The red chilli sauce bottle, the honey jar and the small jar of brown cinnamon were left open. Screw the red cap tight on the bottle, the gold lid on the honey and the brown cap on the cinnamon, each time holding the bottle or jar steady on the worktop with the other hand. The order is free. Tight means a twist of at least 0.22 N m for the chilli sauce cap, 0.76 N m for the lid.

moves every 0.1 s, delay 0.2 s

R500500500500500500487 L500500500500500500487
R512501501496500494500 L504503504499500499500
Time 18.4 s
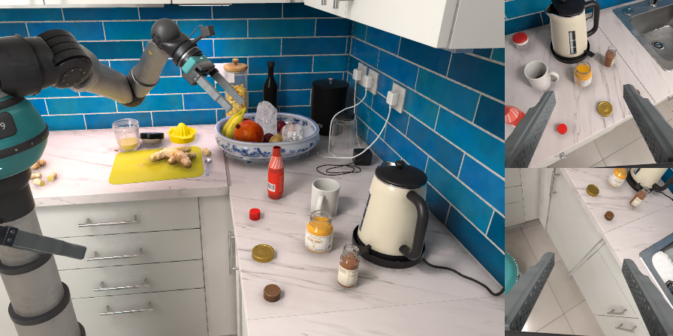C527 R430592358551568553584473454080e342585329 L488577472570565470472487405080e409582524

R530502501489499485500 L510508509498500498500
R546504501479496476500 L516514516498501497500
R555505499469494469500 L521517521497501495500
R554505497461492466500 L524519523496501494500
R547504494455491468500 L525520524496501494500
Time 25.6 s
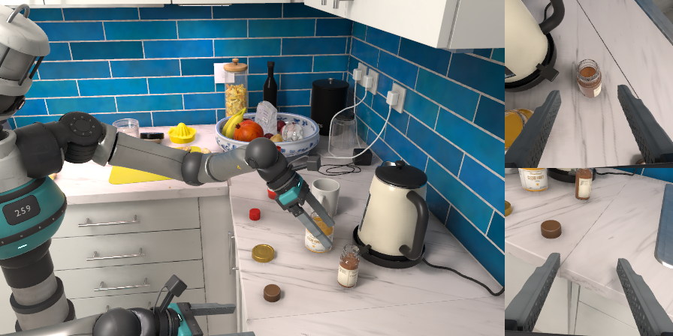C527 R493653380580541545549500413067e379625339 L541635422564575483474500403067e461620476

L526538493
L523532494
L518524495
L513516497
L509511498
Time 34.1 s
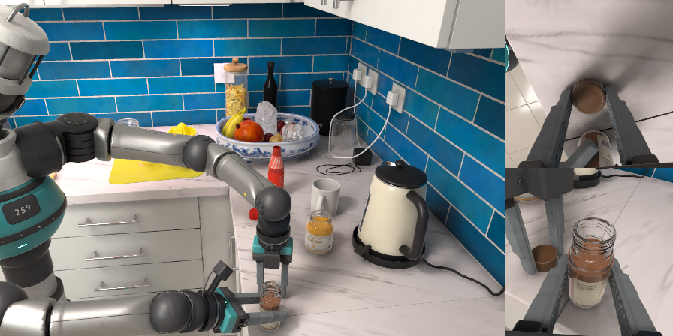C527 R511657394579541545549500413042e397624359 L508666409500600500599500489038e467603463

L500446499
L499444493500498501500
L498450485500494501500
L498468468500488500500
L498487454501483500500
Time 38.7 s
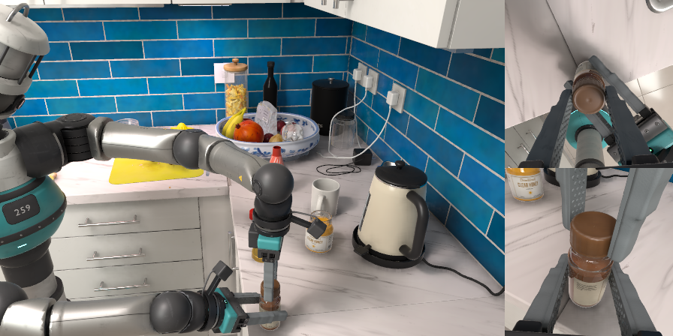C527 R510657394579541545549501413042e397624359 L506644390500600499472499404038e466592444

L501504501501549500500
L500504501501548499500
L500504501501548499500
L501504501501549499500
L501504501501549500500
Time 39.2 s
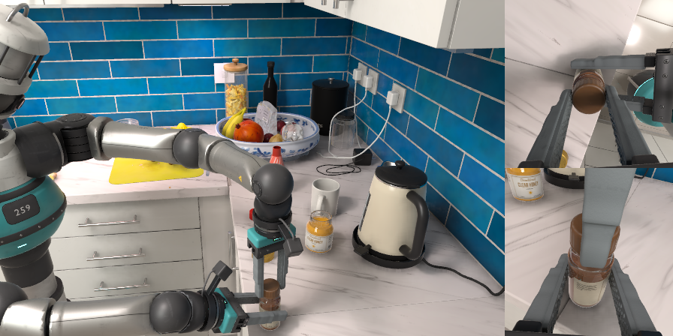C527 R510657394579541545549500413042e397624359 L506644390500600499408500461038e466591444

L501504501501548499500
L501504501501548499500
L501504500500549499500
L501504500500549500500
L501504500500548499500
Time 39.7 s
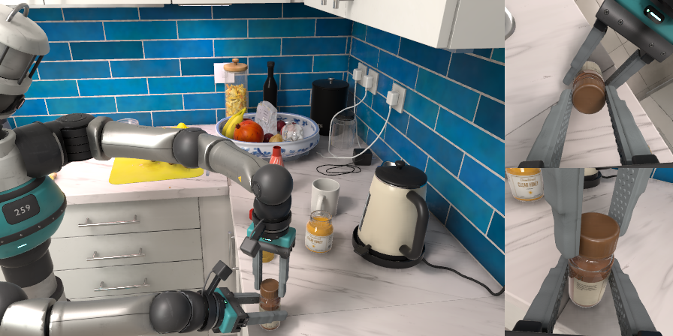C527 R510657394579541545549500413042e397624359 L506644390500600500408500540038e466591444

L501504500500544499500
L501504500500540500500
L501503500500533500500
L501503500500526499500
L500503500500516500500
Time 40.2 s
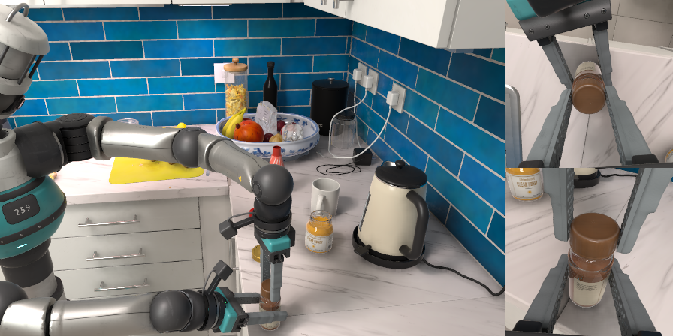C527 R511657394579541545549501413042e397624359 L506644391500600500472500596038e466591444

L500503500500507500500
hold
hold
R500500500500500500500 L500500500500500500500
hold
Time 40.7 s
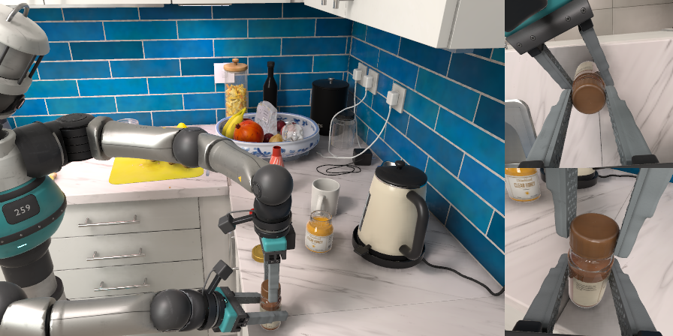C527 R511657393580541543547500412042e397624359 L506644390500600500487500599038e466591444

hold
hold
R500500500500500500532 L500500500500500500536
hold
hold
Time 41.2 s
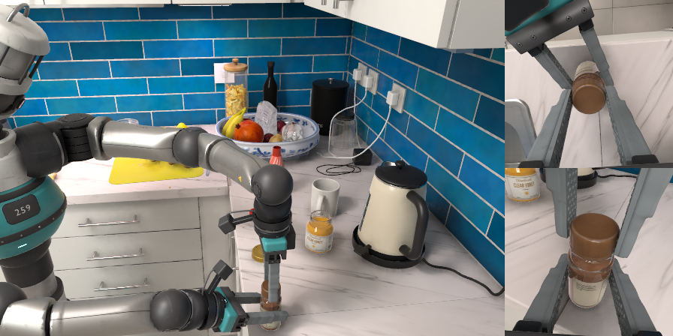C527 R511657393580541543547500412043e397624359 L506644390500600500487500599038e466591444

hold
hold
hold
hold
hold
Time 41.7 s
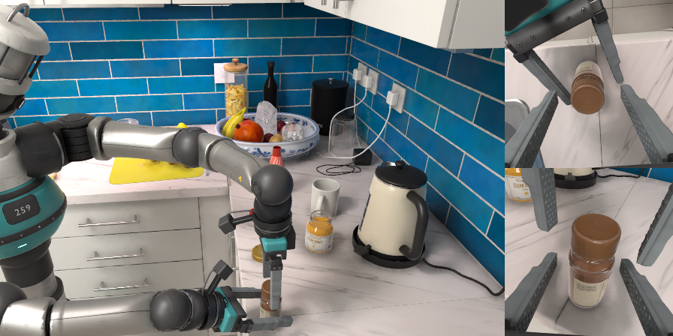C527 R511657393580541543547500412074e397624359 L506644390500600500487500599074e466591444

R497500499500499500500 L500495500500502500500
R489497495500497500500 L500482501500504500500
R480493489 L502469507500498499500
R472490485 L507462521501483498500
R468488488 L513465537501471496500
R466485499 L518473547501463494500
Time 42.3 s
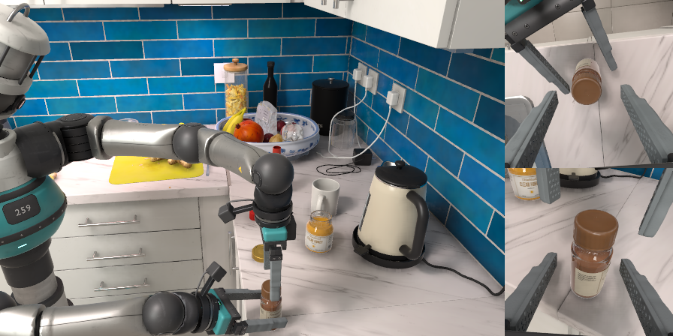C527 R508656392579541545549500413074e393624353 L507639391500600500490500599074e466587445

R468485512 L520480552500459494500
R475486525501499500500 L520482553499457493500
R484490535 L520482554498457492500
R494496539 L520482554497458492500
R500501538 L520482554496457492500
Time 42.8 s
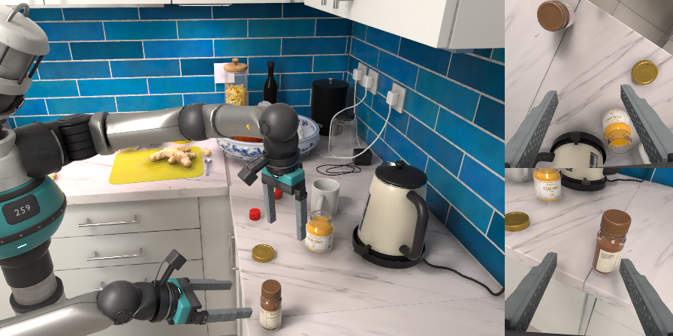C527 R491649391579541545549500413074e381623340 L515624413509600504434503575074e467581462

R504504532 L520482553495457491500
R505504523 L516485554495457490500
R503503513 L507490556493456489500
R501501506 L498496558492454488500
L487503556490455488500
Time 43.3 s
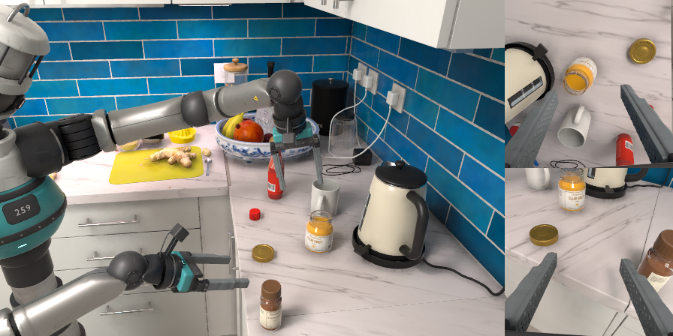C527 R489649411579541546550501413074e385630349 L526614445521597509402522496074e465580479

L480508553489457488500
L477510553489458488500
R500500500 L476511552488458488500
L476511551486459487500
L476510552485460487500
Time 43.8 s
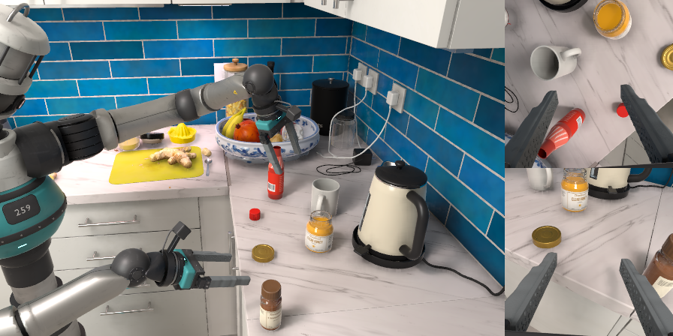C527 R490649412579541546550501413074e386631350 L521614472533593514438533429074e452587507

Re500500500 L476510553485461487500e454513533
L478510549485463487500e455516527
L481509540487469489500
L486506529490478492500
L494503514495489496500
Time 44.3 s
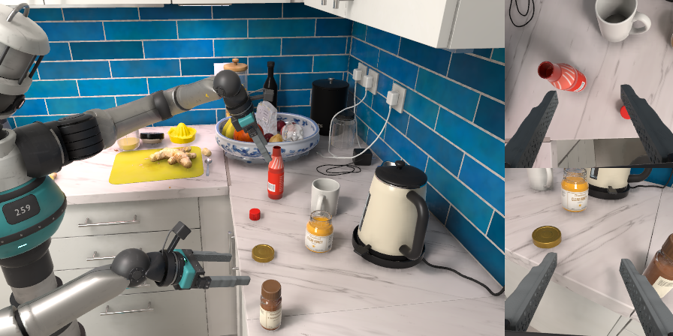C527 R490649412579541546550501413074e386631350 L508620500544588519511515402074e428594526

L499501504
hold
hold
L508513505500498500500
L517528510499497500500
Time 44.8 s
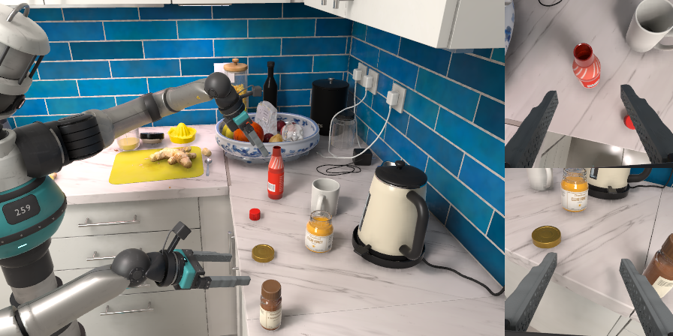C527 R490649412579541546550501413074e386631350 L504622510547586521538501408074e421596530

L524540513499498500500
L526545513
L522539510
L516530508500500499500
L511521505e506503497
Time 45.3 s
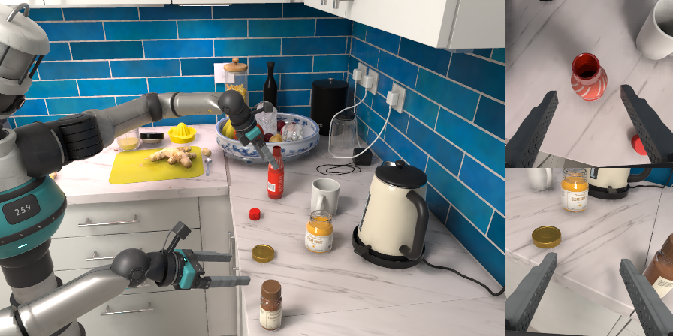C527 R490649412579541546550501413074e386631350 L513638515546586521541501409074e423595529

L508515503
L505508501
hold
R500500500
hold
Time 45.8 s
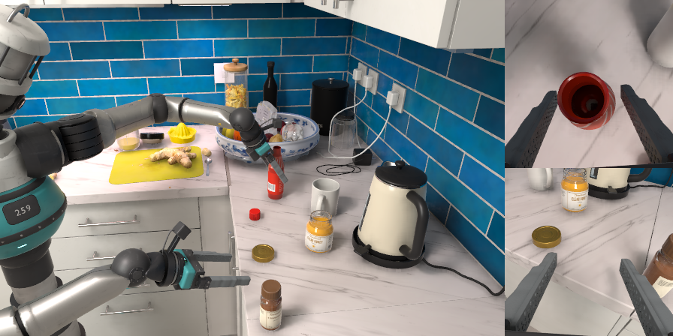C527 R490649412579541546550501413074e386631350 L519648518547586521541500409074e427596527

L500500500500500500460
L500500500500500500460
L500500500500500500460
L500500500500500500460
L500500500500500500460
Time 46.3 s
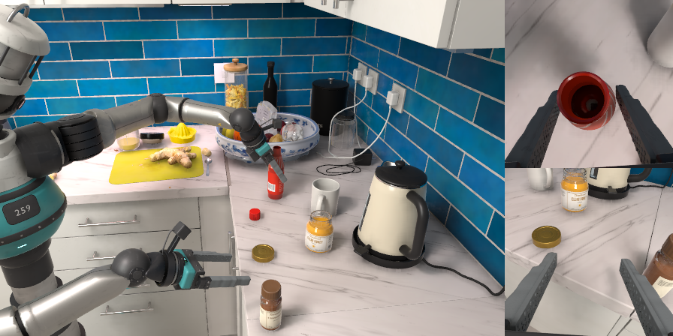C527 R490649412579541546550501413074e386631350 L519649518547586521541500409058e427596527

L500500501500500500490
L500498499500500500490
L501490491500501500490
L503482480500503500500
L505484466500505500500
L506492457500507500500
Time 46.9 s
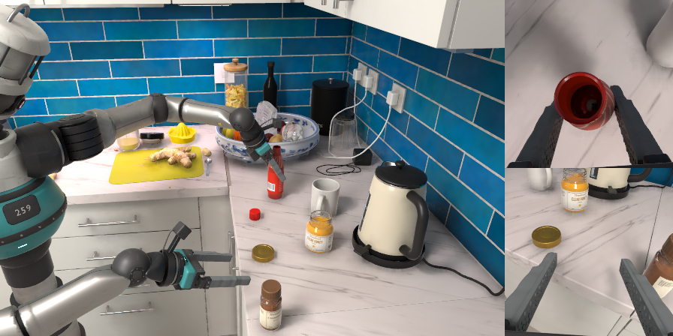C527 R490649412579541546550501413074e386631350 L519648518547586521541500409050e427596527

L507497452500508500500
L507498452500508500500
L507498452500508500500
L506499452500508500500
L505499453499508499500
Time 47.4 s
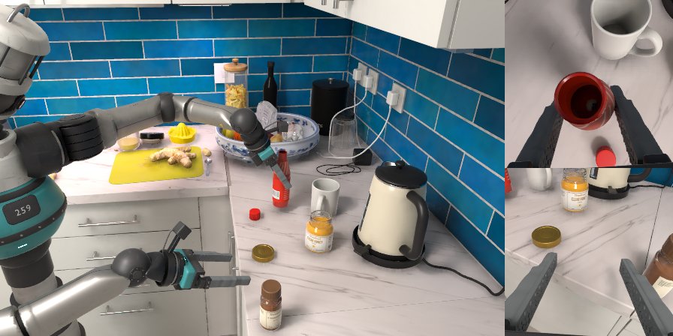C527 R490649412579541546550500413074e386631350 L522643495549586515529501404050e436593522

L504499452499508499500
L503499452500508500500
L501499452500508500500
L498499452500508500500
Re499500500 L496499453500508500500e518494478
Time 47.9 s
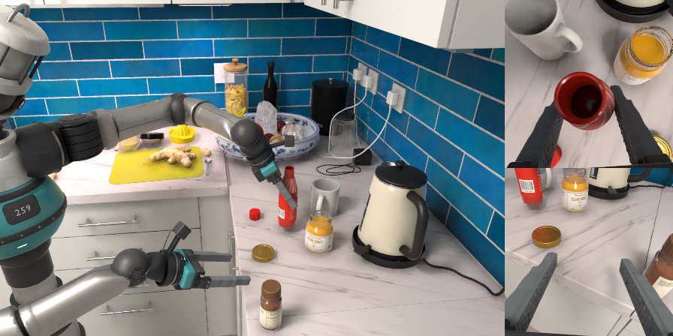C527 R490649412579541546550500413074e386631350 L524643471551586508516500401050e447592513

L496499452500508500500e517493477
L495498452500508500500
L491499453500508500500
L487499455499508500500
L479500459499507500500
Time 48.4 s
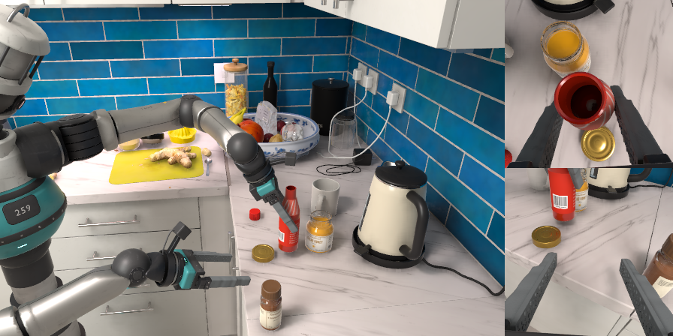C527 R490649412579541546550501413074e386631350 L523643443551586500500501400050e456589501

L473502465500506500500
L474507475500504500500
L481511485500503500500
L490512494
L497510498
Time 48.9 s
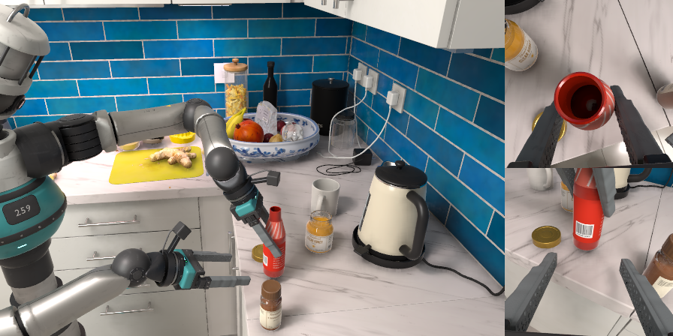C527 R490649412579541546550501413074e386631350 L511645423551586494488500401050e461589491

L499506500
hold
hold
L500501501500500500522
hold
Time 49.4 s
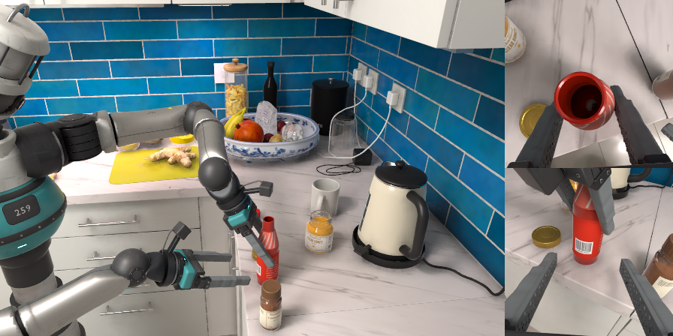C527 R490649412579541546550501413074e386631350 L509649421551586493487500401050e462591491

hold
hold
hold
hold
R503496502 L496492500e499494501
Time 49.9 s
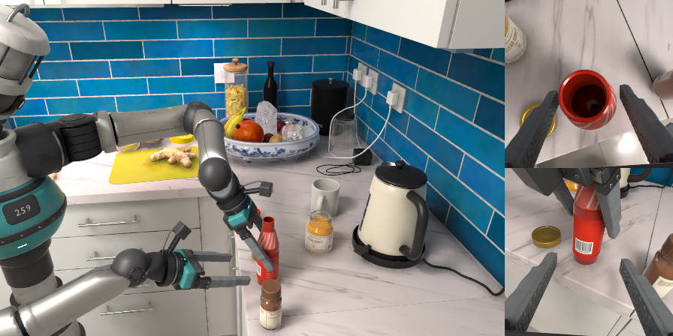C527 R490649412579541546550501413074e386631350 L509649422551586493486500401072e462591491

R508489505e510491503 L487478501e498490504
R512483507e514487505 L478463503e496488507
R514481509e515487508 L471454504500499501500e495486508
R512484507e512489507 L465456510499496507500
R507490504 L459467519499491518500
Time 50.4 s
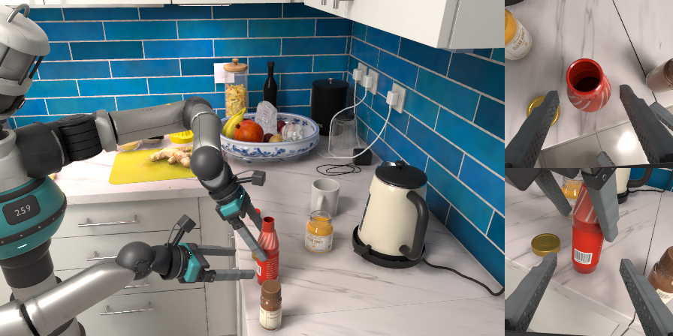C527 R493645414579541546550501413074e389628351 L504640422551586493486500401072e461587493

R503496501 L457484527499486526500
L461500531500482531500
L469512538501475531500
L479520546502466529500
L494523551501458520500
